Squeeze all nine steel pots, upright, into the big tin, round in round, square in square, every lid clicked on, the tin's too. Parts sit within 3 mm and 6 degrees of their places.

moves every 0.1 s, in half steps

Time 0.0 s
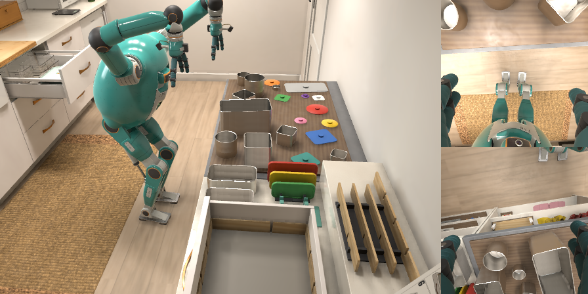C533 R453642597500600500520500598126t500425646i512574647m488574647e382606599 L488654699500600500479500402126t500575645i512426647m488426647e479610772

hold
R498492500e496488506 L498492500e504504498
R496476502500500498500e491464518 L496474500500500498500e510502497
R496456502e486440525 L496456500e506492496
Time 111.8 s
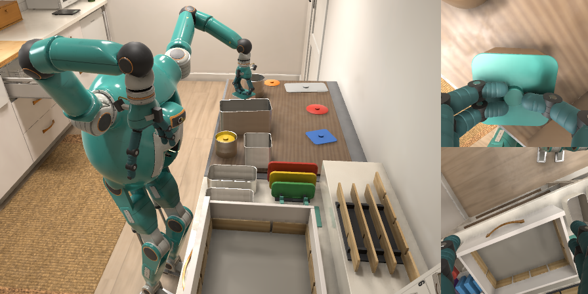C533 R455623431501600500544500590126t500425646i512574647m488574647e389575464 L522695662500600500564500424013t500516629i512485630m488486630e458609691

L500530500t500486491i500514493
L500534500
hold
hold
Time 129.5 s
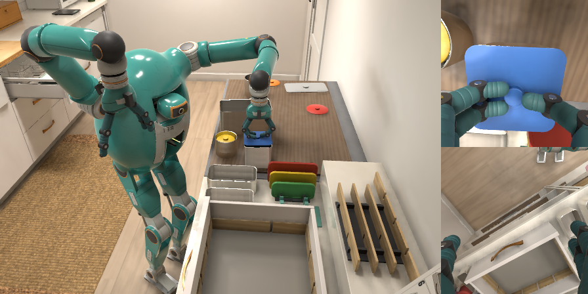C533 R437623451500600500558500582126t500425646i512574647m488574647e376576494 L530687550500600500600500495013t500516630i512486631m488486631e541624624

L500516500
L500516500
L500518502
L500524502
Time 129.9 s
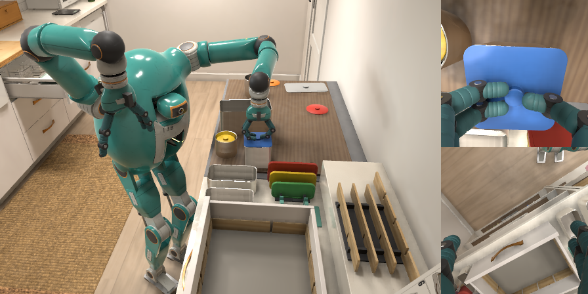C533 R436623451500600500558500582126t500425646i512574647m488574647e376575494 L530689550501600499600499495013t500517629i512486630m488487631e541625624

L500530502
L500536502t500485491i500513493m500512493
hold
hold
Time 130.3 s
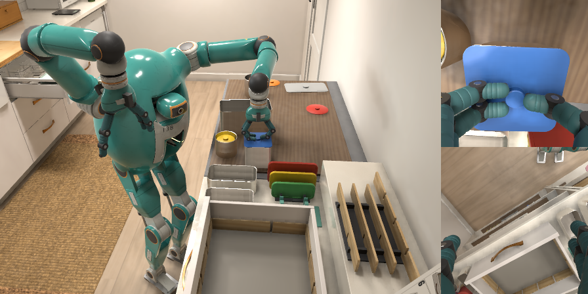C533 R436623451500600500558500582126t500425646i512574647m488574647e376575493 L530690550501600499600499495014t500518627i512486628m488487629e541625624

hold
hold
L502516502
L502502502
L502486504
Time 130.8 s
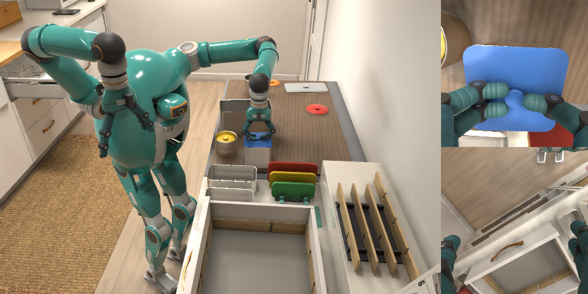C533 R437624450500600500558500582126t500425646i512574647m488574647e376576493 L530689550500600500600500495014t500517628i512486630m488486630e541625624

L500468506
L499448514
L500438528
L501434548500498500500
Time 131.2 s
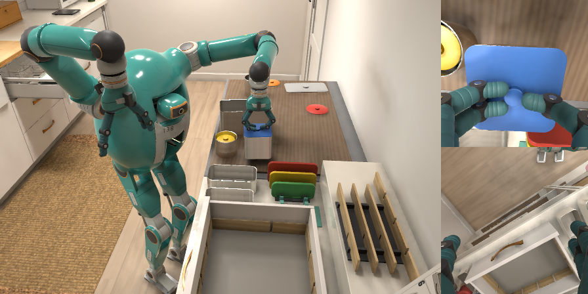C533 R436623451501600500558500582126t500425646i512574647m488574647e376576494 L530679555500600500600500495013t500516629i512486631m488486631e541621628

L502434564
L501432578500498500500e487462577
L501432584500496502500e481460583
L501430582
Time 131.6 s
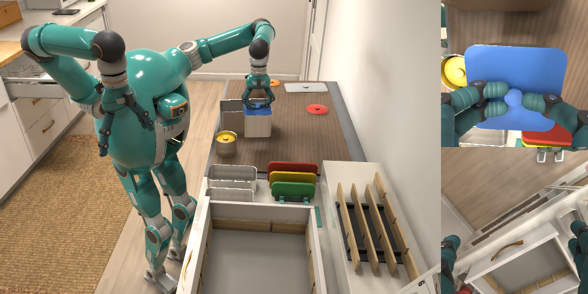C533 R437623451501600500558500582126t500425646i512574647m488574647e376575494 L530664572500600499600500497013t500516629i512486631m488486631e538613645

L501436580502498500500i500515491m500514492
L502448574502498500500
L502464572502498500500
L501480582502496500500
